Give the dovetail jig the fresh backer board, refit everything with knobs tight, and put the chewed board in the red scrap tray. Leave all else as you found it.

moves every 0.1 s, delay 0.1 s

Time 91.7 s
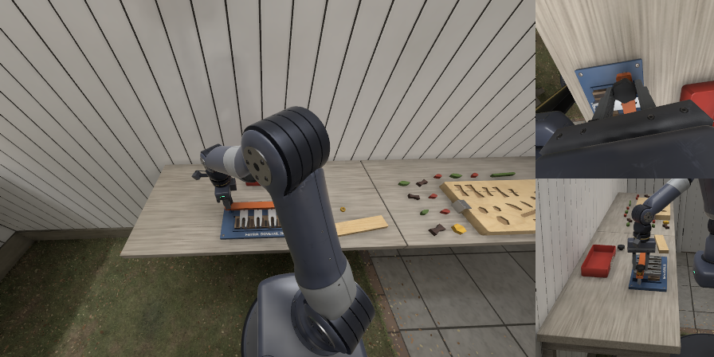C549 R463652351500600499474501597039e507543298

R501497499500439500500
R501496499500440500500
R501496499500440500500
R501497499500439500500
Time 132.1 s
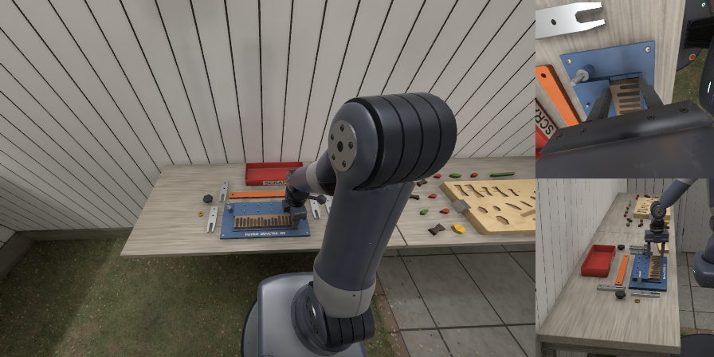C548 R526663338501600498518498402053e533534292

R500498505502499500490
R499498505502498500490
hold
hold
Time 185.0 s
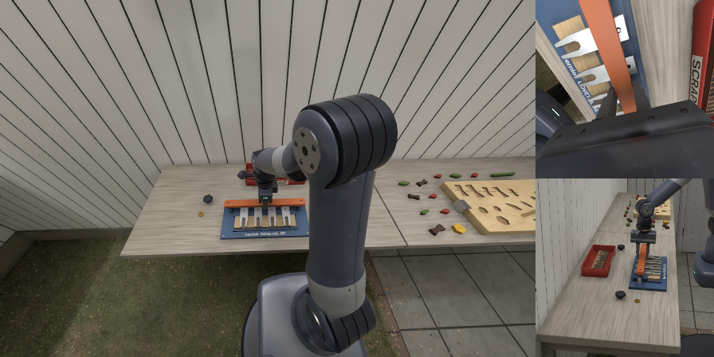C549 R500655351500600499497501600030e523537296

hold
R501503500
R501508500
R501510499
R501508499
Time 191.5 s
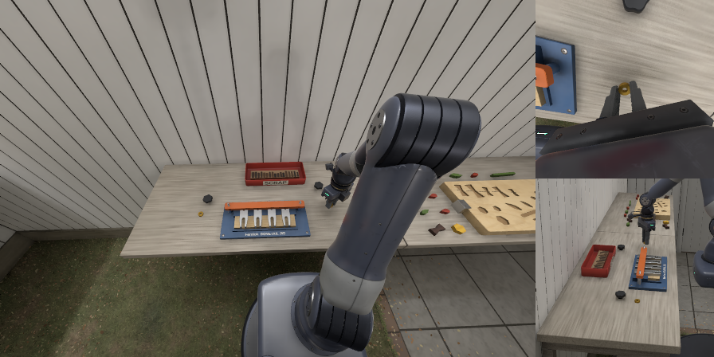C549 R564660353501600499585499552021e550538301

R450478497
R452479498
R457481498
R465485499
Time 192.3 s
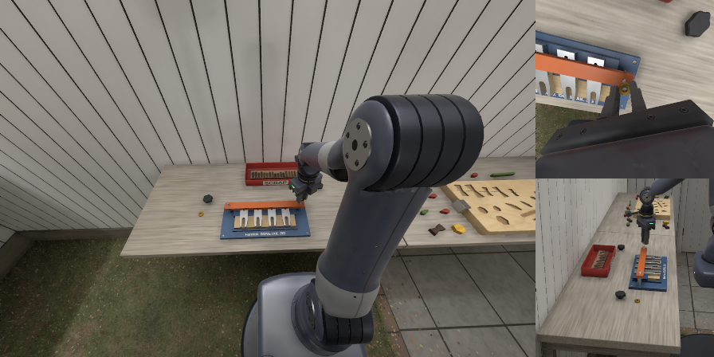C549 R535650352501600499585500552021e537533290

hold
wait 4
R500506500
R500512500
R500514500
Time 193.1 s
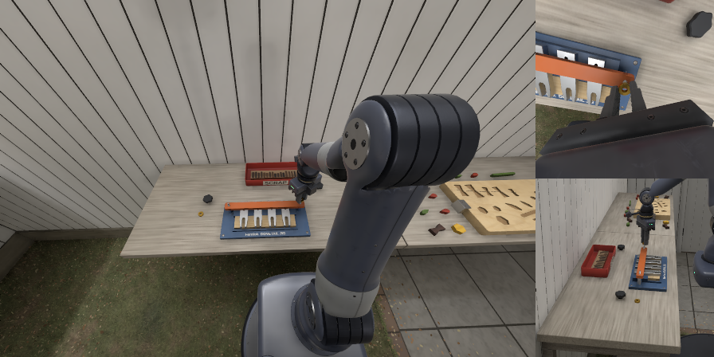C549 R535651352501600499585500552021e537534291

R501513500
R501508500
hold
hold
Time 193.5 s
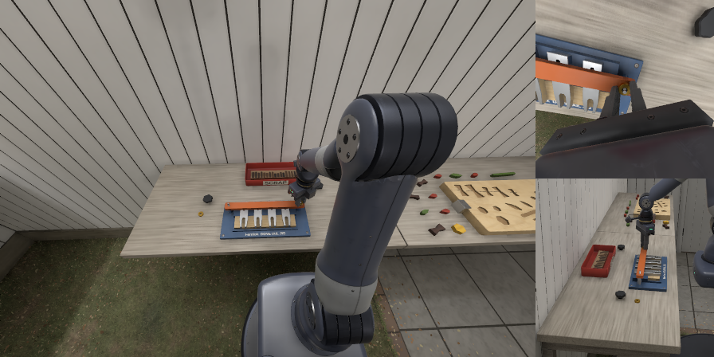C549 R535656352501600499585500552021e536535295

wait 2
R500501499500500501516
hold
R500500499500500500500
hold
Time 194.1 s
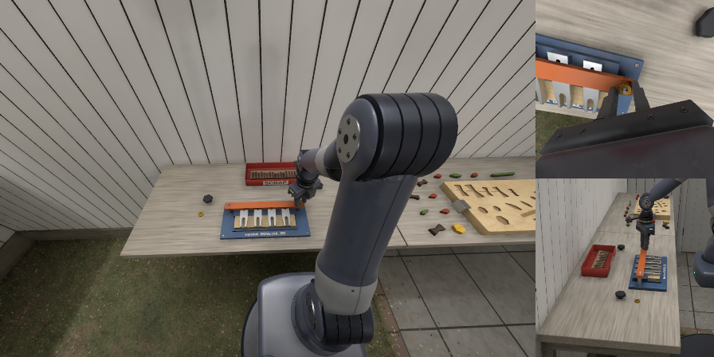C549 R535656352500600499585500552032e537535295

hold
R501500500
hold
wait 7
R500494500
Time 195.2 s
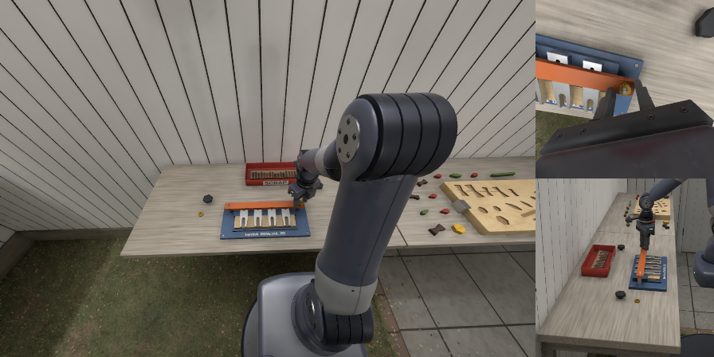C549 R535656352500600499585500552037e536535295

R501487501
R505477505500502500500
R510473511500504500505
R518482520500508500500
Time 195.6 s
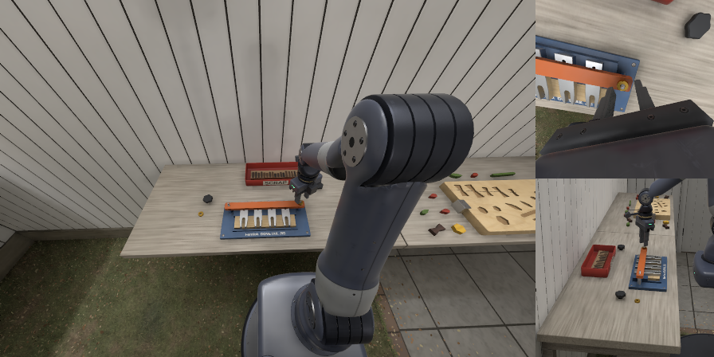C549 R536649354500600499586500551037e537534292

R525497529500511500507
R529511534500512500500
R530519536500512500504
R530522536500512500500
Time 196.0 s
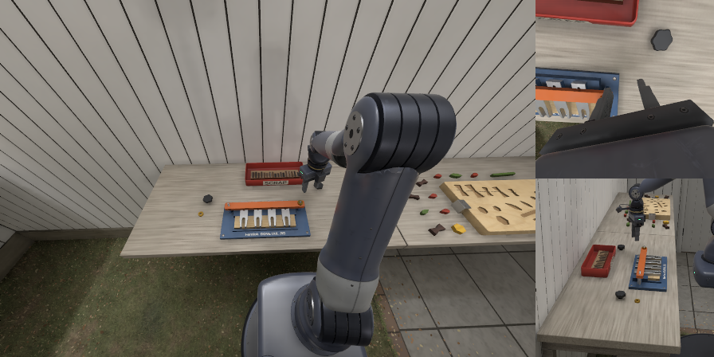C549 R547650366500600499593500536050e540537299

R530523536501513500504
R528521532501512499500
R523519527501510499500
R514516517501506500500
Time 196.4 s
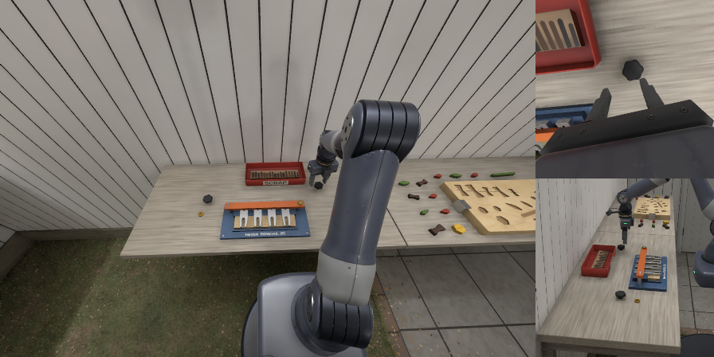C549 R560659381500600499598500519054e547547315

R507512507
R502506501
R500501500
hold
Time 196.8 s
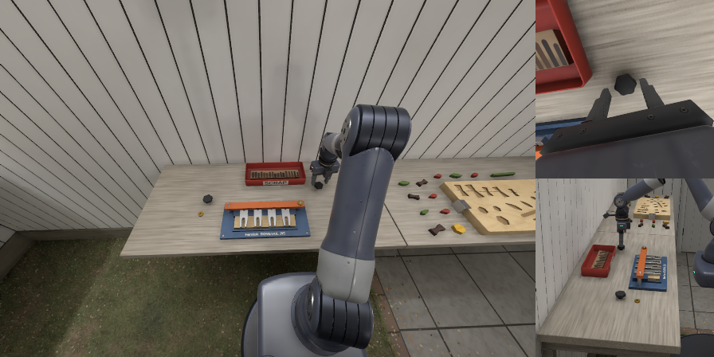C549 R562664385500600500599500515054e549551320

R500500499500501500500
hold
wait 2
R501505498
R501510498
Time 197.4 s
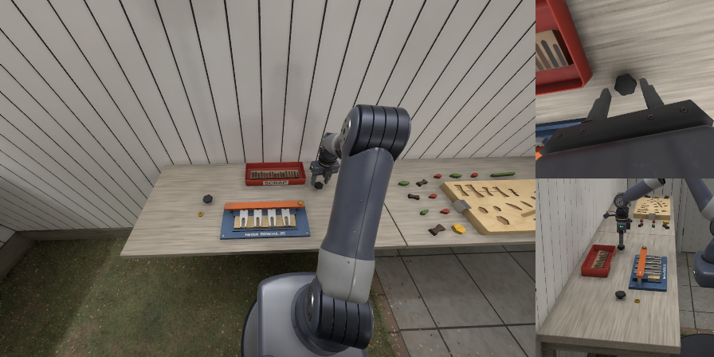C549 R562664384500600499599500515054e549551321

R501513498
R501512499
R500507499
R500502499
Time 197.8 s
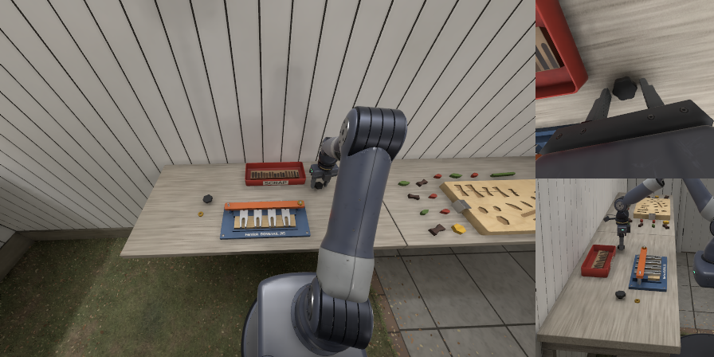C549 R563669384500600499599500515054e550553323

hold
R500499499500499500460
R500499499500499500460
R500499500500500500460
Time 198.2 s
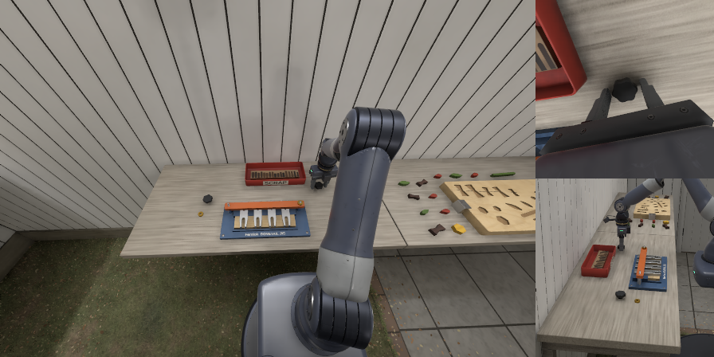C549 R563670384500600499599500515050e550554323

R500500499500501500460
R500500499
hold
hold
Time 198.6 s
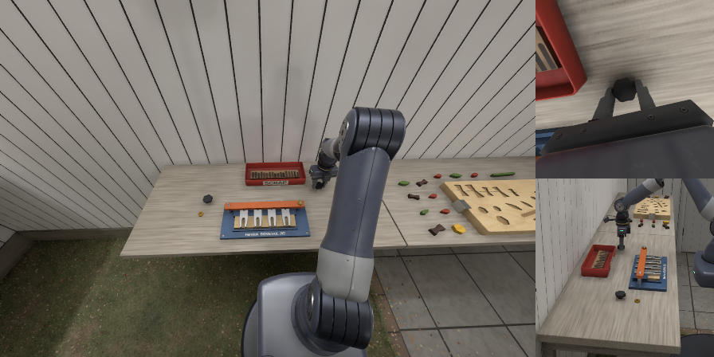C549 R563670384500600499599500515038e550554323

hold
R500494499
R499488498
R494483492500502500500
R488481484500505500500
R480480475500509500500
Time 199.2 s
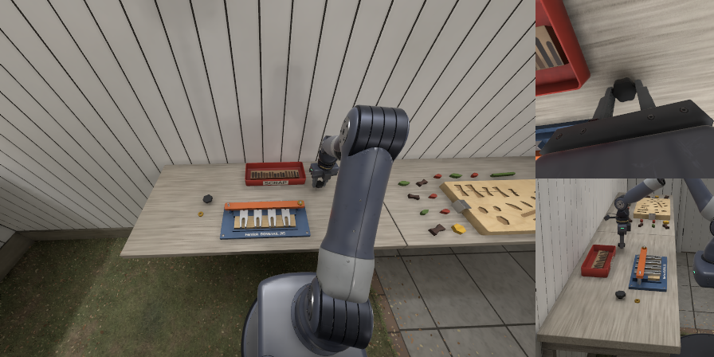C549 R561666383500600499599500513038e549551320

R474479468500511500500
R470478464500512500500
R470479464500512500500
R471479464500513500500
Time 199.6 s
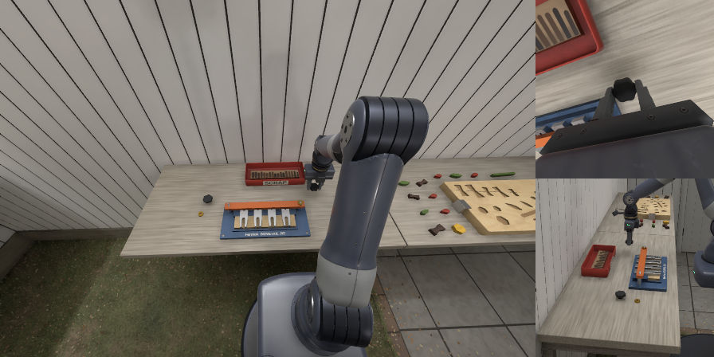C549 R551657370501600500600499498038e543542308

R472479465499512501500
R475482469499511501500
R480487476500508500500
R488496485500505500500
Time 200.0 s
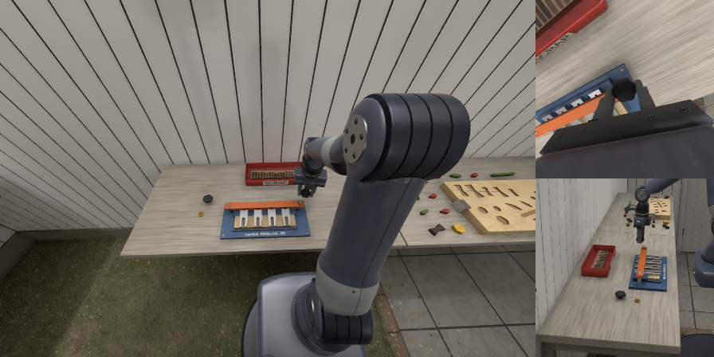C549 R539648356500600500598499480038e538534292

R495503493
R499504498499501501500
hold
hold
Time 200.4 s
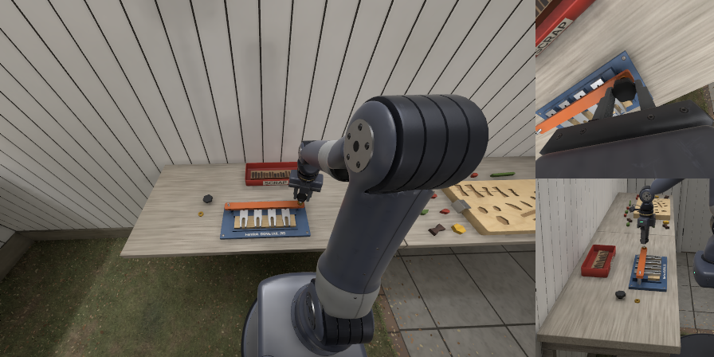C549 R535648352500600499597499476038e537533289

hold
hold
hold
R500500499
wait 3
R500503500
R500507499
R500509499
